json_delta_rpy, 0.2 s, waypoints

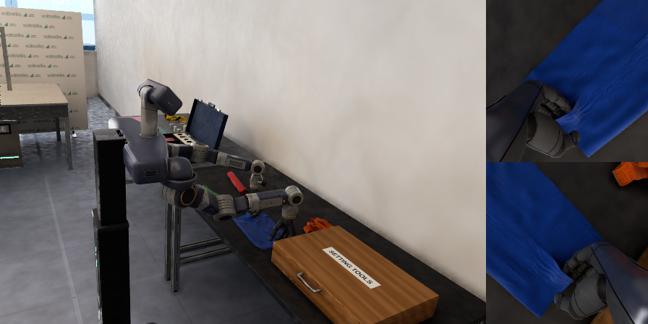R 551 -132 880, -64 0 -77, 75 17 -63, 24, tips 15 27 124, 21 66 125, 4 66 125, -12 67 121, -28 69 109. L 551 123 880, -64 0 -77, -75 17 63, 24, tips 15 -27 124, 21 -66 125, 4 -66 126, -13 -67 122, -28 -69 110. Base. Camera -288 -1385 1799, 43 83 -35, 90 -43 8

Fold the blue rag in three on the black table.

{"right": {"position": {"x": 11.1, "y": 0.1, "z": -0.9}, "rotation": {"roll": -0.1, "pitch": -1.5, "yaw": 0.0}, "thumb": {"thumb_x": 0.0, "thumb_y": 0.1, "thumb_z": 0.0}, "index": {"index_x": 0.2, "index_y": 0.3, "index_z": -0.1}, "middle": {"middle_x": 0.0, "middle_y": 0.7, "middle_z": 0.0}, "ring": {"ring_x": 0.0, "ring_y": 0.1, "ring_z": 0.0}, "little": {"little_x": -0.2, "little_y": -0.1, "little_z": 0.2}}, "left": {"position": {"x": 11.1, "y": 0.1, "z": -0.1}, "rotation": {"roll": -0.1, "pitch": -1.5, "yaw": 0.0}, "thumb": {"thumb_x": 0.0, "thumb_y": -0.1, "thumb_z": 0.0}, "index": {"index_x": -0.1, "index_y": -0.5, "index_z": 0.0}, "middle": {"middle_x": 0.0, "middle_y": -0.6, "middle_z": -0.2}, "ring": {"ring_x": 0.3, "ring_y": 0.0, "ring_z": -0.2}, "little": {"little_x": 0.1, "little_y": -0.2, "little_z": 0.0}}, "base": {"forward": 0.0, "left": 0.2, "turn_left": 0.0}}
